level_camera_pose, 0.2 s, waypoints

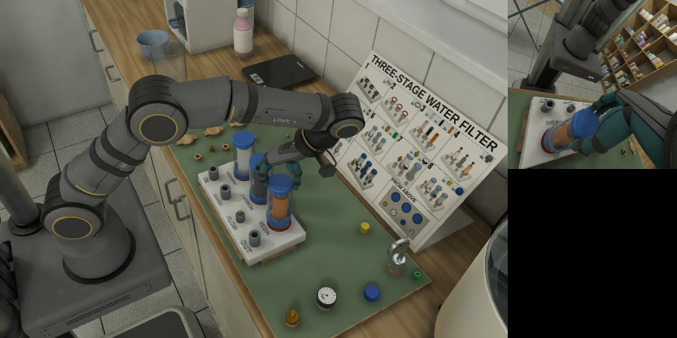R 50 643 574, 2 100 -1, -96 2 26, 48, tips 13 7 105, 18 68 105, 3 68 105. Base. Camera 822, 0 72 69, 100 1 0
R512661393502600499404502526048t500500500i500500500m500500500 B500500500

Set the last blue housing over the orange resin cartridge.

R513662393501600499404501527034t502518498i499488499m500494499 B501499500
